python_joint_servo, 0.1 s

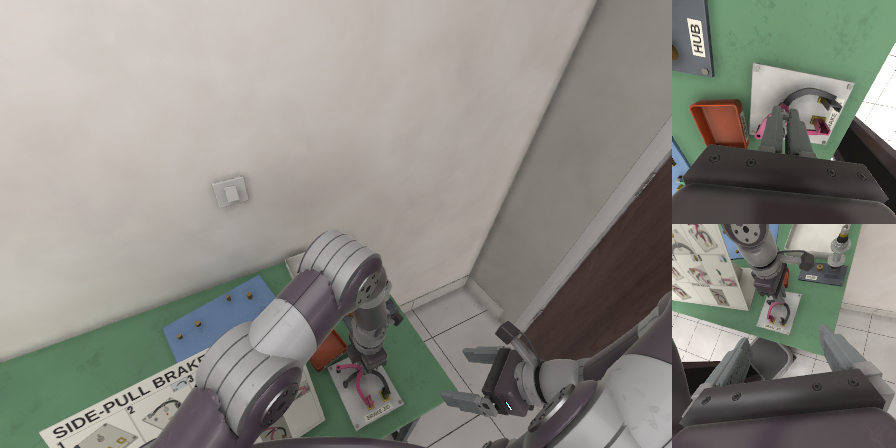R joints 53 8 31 136 65 43 14, 266 -234 256, 36 55 -75, 79 -61 -8, 94. L joints -40 62 2 102 2 14 154, 365 -70 66, 0 -1 -100, -90 -44 1, 11. Torso joints 809. Base. Camera 24 -1 888, 72 1 -70, 1 -100 0
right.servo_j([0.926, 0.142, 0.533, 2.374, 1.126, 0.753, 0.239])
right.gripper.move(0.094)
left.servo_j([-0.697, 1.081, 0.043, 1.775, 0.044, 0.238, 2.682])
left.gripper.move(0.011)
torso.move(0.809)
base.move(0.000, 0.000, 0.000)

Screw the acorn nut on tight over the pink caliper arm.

left.servo_j([-0.698, 1.087, 0.041, 1.767, 0.029, 0.245, 2.692])
left.gripper.move(0.000)
